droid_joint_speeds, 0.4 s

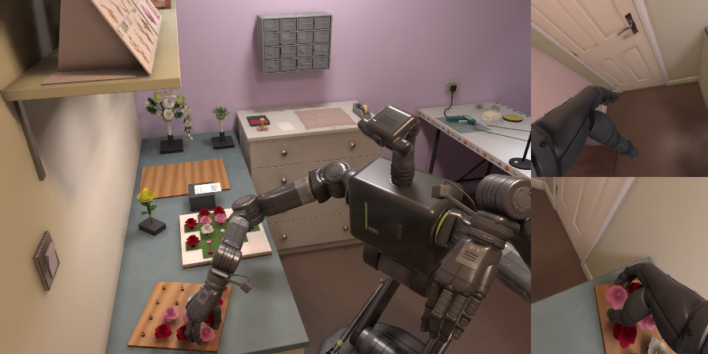R joints 71 41 -61 91 45 -70 42, 628 -211 40, 0 1 -100, 100 6 0, 50, tips 15 14 124, 24 79 125, 6 80 125, -10 40 66, -22 39 59. L joints 115 57 -48 100 82 -115 36, 454 331 419, 0 0 -100, -100 0 0, 96, tips 15 12 123, 21 -106 124, 4 -106 125, -13 -107 122, -28 -104 102. Torso joints 180. Base. Camera 1027 518 973, -58 -66 -48, -75 67 -3

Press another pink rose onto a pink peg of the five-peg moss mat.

[0.00, 0.00, 0.00, 0.00, 0.00, 0.00, 0.00, 0.71, 0.000, -0.002, 0.000, 0.000, -0.008, 0.000, 0.002, -0.003, 0.000, 0.000, 0.000, 0.000, 0.000, 0.000, 0.000, 0.00, 0.00, 0.00, 0.00, 0.00, 0.00, 0.00, 0.00, 0.000, 0.000, 0.000, 0.000, 0.000, 0.000, 0.000, 0.000, 0.000, 0.000, 0.000, 0.000, 0.000, 0.000, 0.000, 0.000, 0.000, 0.000, 0.000]
